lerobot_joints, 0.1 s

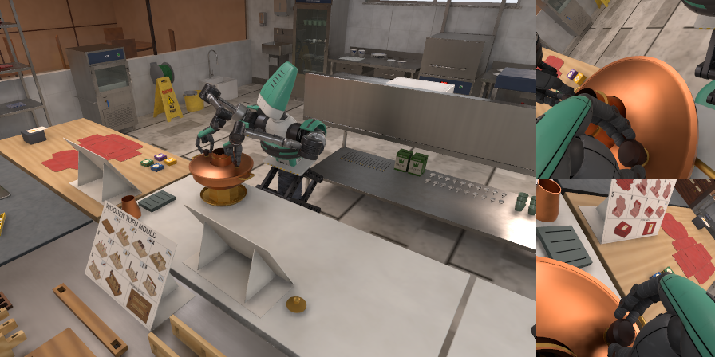R joints 151 37 -115 111 95 -104 119, 485 -175 232, 0 0 -100, 52 -85 0, 28, tips 14 24 124, 25 66 125, 6 68 126, -10 43 56, -22 42 51. L joints 117 32 -84 82 134 -89 -61, 479 34 233, 0 1 -100, 47 88 1, 30, tips 16 -23 125, 23 -67 125, 6 -68 126, -10 -43 56, -22 -42 50. Torso joints 174. Base. Camera 1579 1115 981, -68 -55 -48, -62 78 0
{"right_j1.pos": 150.6, "right_j2.pos": 36.8, "right_j3.pos": -115.2, "right_j4.pos": 110.5, "right_j5.pos": 95.1, "right_j6.pos": -103.9, "right_j7.pos": 119.2, "right_grip.pos": 29, "right_thumb_x.pos": 14.4, "right_thumb_y.pos": 24.0, "right_thumb_z.pos": 124.4, "right_index_x.pos": 24.5, "right_index_y.pos": 65.8, "right_index_z.pos": 125.3, "right_middle_x.pos": 5.7, "right_middle_y.pos": 68.4, "right_middle_z.pos": 125.8, "right_ring_x.pos": -10.4, "right_ring_y.pos": 42.6, "right_ring_z.pos": 56.1, "right_little_x.pos": -22.0, "right_little_y.pos": 42.0, "right_little_z.pos": 51.0, "left_j1.pos": 117.4, "left_j2.pos": 31.7, "left_j3.pos": -83.6, "left_j4.pos": 82.0, "left_j5.pos": 133.9, "left_j6.pos": -89.0, "left_j7.pos": -61.0, "left_grip.pos": 31, "left_thumb_x.pos": 16.2, "left_thumb_y.pos": -22.8, "left_thumb_z.pos": 124.6, "left_index_x.pos": 22.7, "left_index_y.pos": -67.2, "left_index_z.pos": 125.3, "left_middle_x.pos": 5.7, "left_middle_y.pos": -67.6, "left_middle_z.pos": 125.6, "left_ring_x.pos": -10.0, "left_ring_y.pos": -43.4, "left_ring_z.pos": 55.6, "left_little_x.pos": -22.0, "left_little_y.pos": -42.1, "left_little_z.pos": 50.4, "t1.pos": 173.7, "forward.pos": 0.0, "left.pos": 0.0, "turn_left.pos": 0.0}

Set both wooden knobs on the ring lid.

{"right_j1.pos": 151.1, "right_j2.pos": 48.5, "right_j3.pos": -112.8, "right_j4.pos": 119.5, "right_j5.pos": 87.2, "right_j6.pos": -91.6, "right_j7.pos": 93.5, "right_grip.pos": 39, "right_thumb_x.pos": 14.4, "right_thumb_y.pos": 19.2, "right_thumb_z.pos": 124.4, "right_index_x.pos": 24.5, "right_index_y.pos": 72.4, "right_index_z.pos": 125.3, "right_middle_x.pos": 5.7, "right_middle_y.pos": 73.1, "right_middle_z.pos": 125.8, "right_ring_x.pos": -10.4, "right_ring_y.pos": 41.6, "right_ring_z.pos": 59.1, "right_little_x.pos": -22.0, "right_little_y.pos": 41.0, "right_little_z.pos": 53.0, "left_j1.pos": 122.8, "left_j2.pos": 40.8, "left_j3.pos": -88.6, "left_j4.pos": 95.9, "left_j5.pos": 126.7, "left_j6.pos": -71.6, "left_j7.pos": -32.6, "left_grip.pos": 39, "left_thumb_x.pos": 16.2, "left_thumb_y.pos": -20.2, "left_thumb_z.pos": 124.6, "left_index_x.pos": 23.3, "left_index_y.pos": -73.0, "left_index_z.pos": 125.3, "left_middle_x.pos": 5.7, "left_middle_y.pos": -73.6, "left_middle_z.pos": 125.6, "left_ring_x.pos": -10.0, "left_ring_y.pos": -41.9, "left_ring_z.pos": 58.6, "left_little_x.pos": -22.0, "left_little_y.pos": -41.1, "left_little_z.pos": 52.9, "t1.pos": 173.5, "forward.pos": -0.1, "left.pos": 0.1, "turn_left.pos": 0.0}
